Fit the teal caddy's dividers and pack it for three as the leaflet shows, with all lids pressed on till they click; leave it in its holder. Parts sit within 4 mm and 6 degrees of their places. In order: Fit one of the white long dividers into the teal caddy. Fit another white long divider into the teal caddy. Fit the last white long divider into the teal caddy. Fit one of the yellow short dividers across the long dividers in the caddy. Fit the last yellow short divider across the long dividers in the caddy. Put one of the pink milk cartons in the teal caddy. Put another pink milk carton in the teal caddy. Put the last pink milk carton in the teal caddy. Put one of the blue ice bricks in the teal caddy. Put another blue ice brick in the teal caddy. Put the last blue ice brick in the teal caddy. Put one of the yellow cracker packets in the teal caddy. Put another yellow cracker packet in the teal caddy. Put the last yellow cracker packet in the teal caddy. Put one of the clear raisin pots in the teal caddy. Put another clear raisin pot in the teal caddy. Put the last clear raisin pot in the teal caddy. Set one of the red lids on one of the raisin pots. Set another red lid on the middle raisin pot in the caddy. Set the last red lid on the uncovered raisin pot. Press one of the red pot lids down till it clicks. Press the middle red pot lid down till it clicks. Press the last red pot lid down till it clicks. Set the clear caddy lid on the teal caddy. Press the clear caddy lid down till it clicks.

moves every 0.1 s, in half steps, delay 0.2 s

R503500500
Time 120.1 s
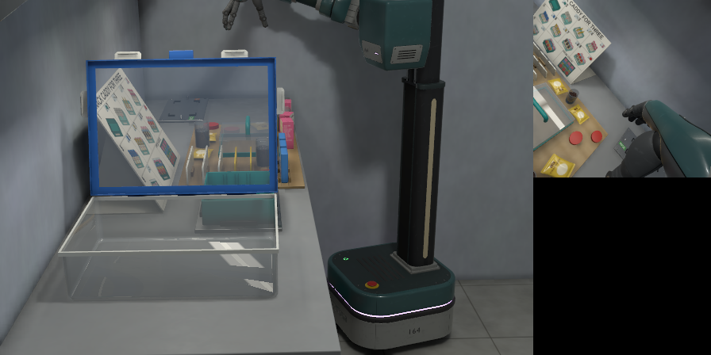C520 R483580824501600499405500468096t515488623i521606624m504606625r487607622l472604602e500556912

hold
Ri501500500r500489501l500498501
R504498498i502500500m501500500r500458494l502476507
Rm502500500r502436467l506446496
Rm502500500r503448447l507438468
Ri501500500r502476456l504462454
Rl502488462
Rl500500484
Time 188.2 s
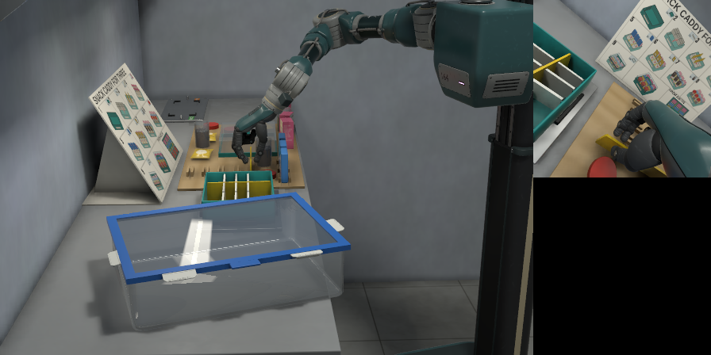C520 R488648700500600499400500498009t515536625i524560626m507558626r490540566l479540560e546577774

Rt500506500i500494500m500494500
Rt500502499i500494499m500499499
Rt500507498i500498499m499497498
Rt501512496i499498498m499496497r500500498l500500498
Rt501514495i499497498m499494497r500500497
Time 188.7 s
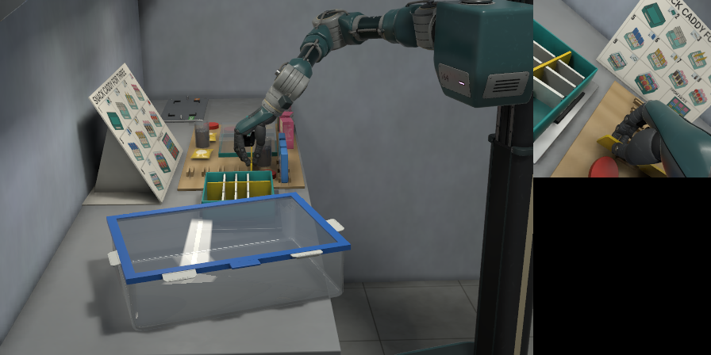C520 R488648700500600499400500498001t515538625i524554626m507555626r490540566l479540560e546577774

Rl501500497
Rt501511496i499495498r500500497
R504494498t501513496i498494498m500493497r500500497l501500498
R504472498t502519493i498491497m499490495l500500498
R502444497500498500500t502520492r500500497l500500498
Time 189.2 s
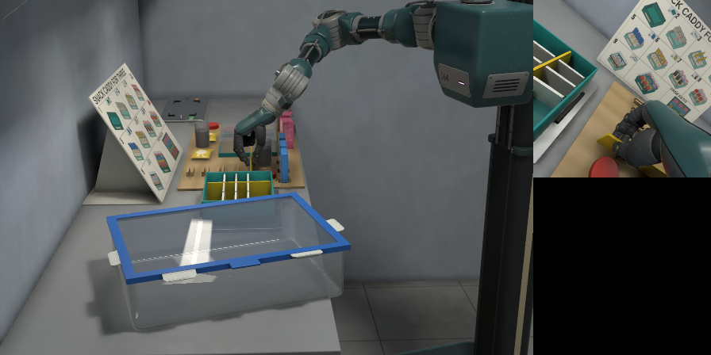C520 R488648700500600499400500498000t515540625i524555625m506555626r491540562l479540556e546577774

R504420488500492500500l500500498
R505410474502482501500i498491496m500490495r500500497l500500498
R507432460502472501500e494476495
R509464452502464501500r499501498l500501498e490482493
R508486449500460503500
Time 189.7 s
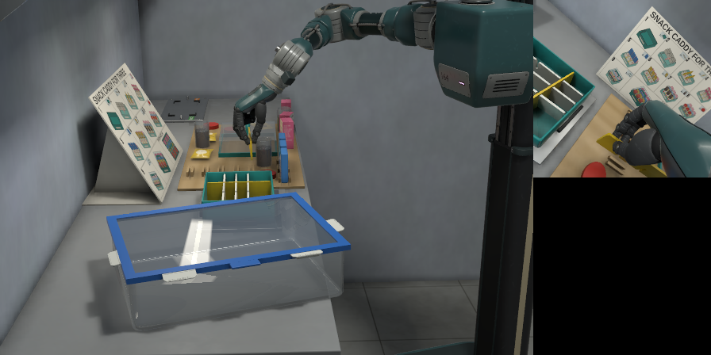C520 R489630695499600500401499486000t515541625i524555625m506555626r491540558l479540553e546572774

R508494449499460502500
R509496447499462502500r500501499l500501499
R509498447500462503500
R509498447500462503500
R509498447499460502500r500502499
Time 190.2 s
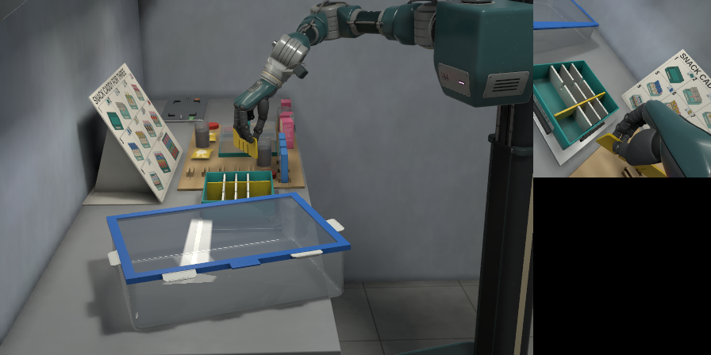C520 R490628683498600500411498455000t515541625i524555625m507554626r490541557l478541551e543571771

R509498447499460502500
R508498449500462503500
R511498448500462503500e479492475
R510498450502462501500
R508496449502460501500
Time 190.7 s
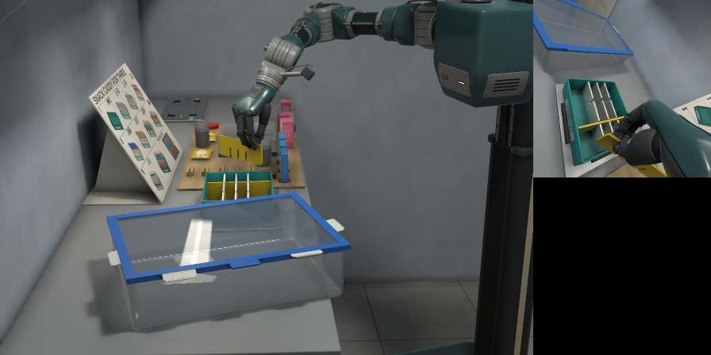C520 R492628669497600499432497427000t515541625i524555625m507554626r490543556l478542551e538571765

R509496447499460502500
R511498448499462502500
R511500448500462503500
R509498447500460503500
R509498447499460502500
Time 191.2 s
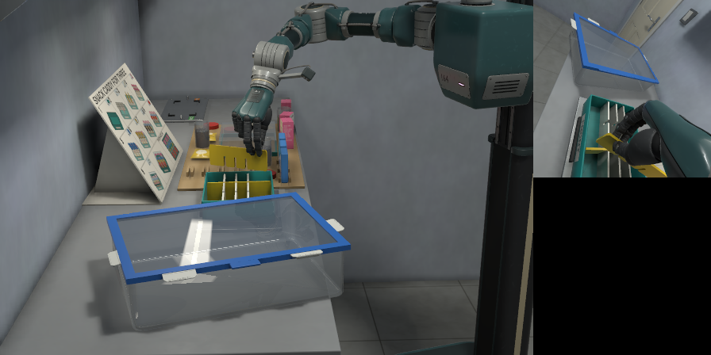C520 R494628655496600498462497407000t515541625i524555625m507554626r490543556l478542551e532570756

R510498450499462502500
R509500452500464503500
R507508463500472503500
R505514476499482502500
R506514489500492500500
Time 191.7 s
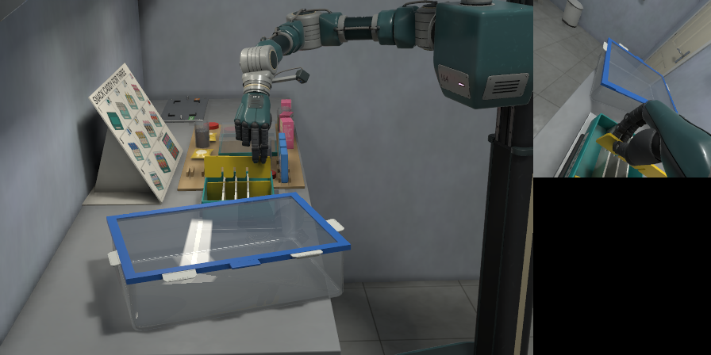C520 R495628642495600496496496400000t515541625i524555625m507555626r490543556l478542551e526573744

R504508495500496500500e497502490
hold
hold
hold
hold
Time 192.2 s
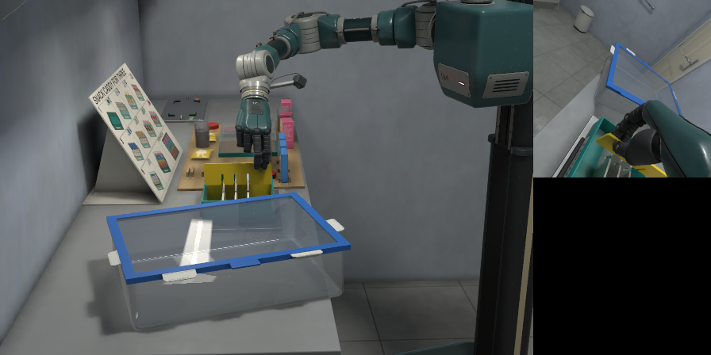C520 R496630640495600496503496400000t515541625i524555625m507554626r490543556l478542551e525575741

R506500499501500506500
R506500499503498510500
R506500499501498508500
R504500498501500506500
R503500500500500503500
hold
